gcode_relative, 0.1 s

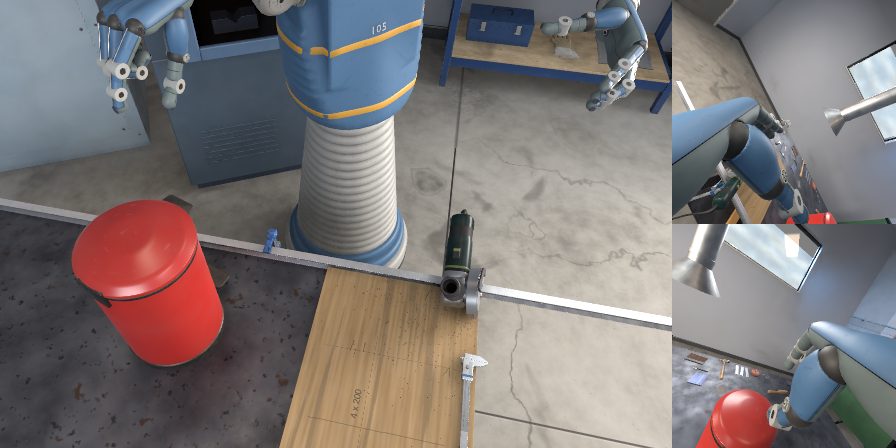R 415 -744 1501, 31 -41 -86, 36 -78 50, 58, tips 27 18 198, 26 132 199, 11 70 119, -18 65 106. L 725 80 1464, -9 -99 -8, -97 7 25, 154, tips 26 17 196, 37 -167 199, 7 -168 200, -22 -169 194. Camera 1233 -860 2071, -52 34 -78, 54 84 0

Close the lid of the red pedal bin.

M2
